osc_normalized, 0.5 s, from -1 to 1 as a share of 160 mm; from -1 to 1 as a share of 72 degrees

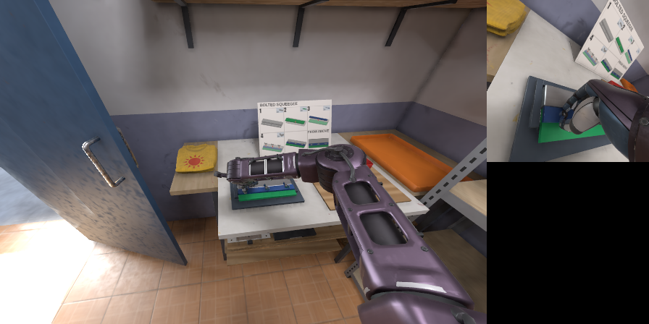R 587 -85 54, 0 0 -100, 85 -53 0, 8, tips 7 24 104, 14 53 106, 5 37 63, -8 33 56, -17 33 50. Base. Camera 138 -12 552, 78 -11 -62, -14 -99 0

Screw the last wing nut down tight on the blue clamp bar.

[0.002, 0.002, 0.000, -0.002, -0.001, -0.317, 1.00, 0.029, 0.012, -0.005, -0.004, -0.007, -0.004, 0.000, 0.000, 0.000, 0.000, 0.000, 0.000, 0.000, 0.000, 0.000, 0.000, 0.000, 0.000]
